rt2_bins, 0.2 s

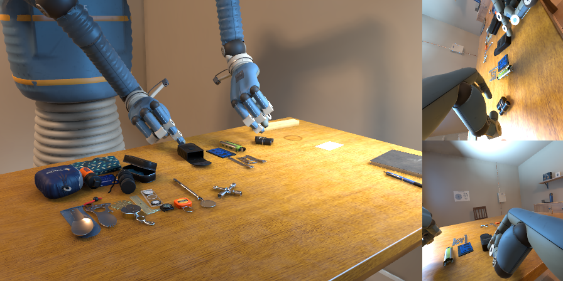R 651 91 29, 71 29 -64, 64 -65 41, 0, tips 37 70 129, 32 77 199, 10 70 120, -18 65 107. L 762 354 52, 50 36 -79, -59 81 0, 26, tips 29 -39 176, 31 -111 179, 10 -70 120, -18 -65 107. Camera 1683 -557 404, -76 57 -29, 60 80 1

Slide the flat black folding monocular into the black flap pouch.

0 128 128 128 128 128 128 255 128 128 128 128 128 128 128 128 128 128 128 128 125 126 117 129 127 130 203 128 130 130 127 126 130 128 128 128 128 128 128
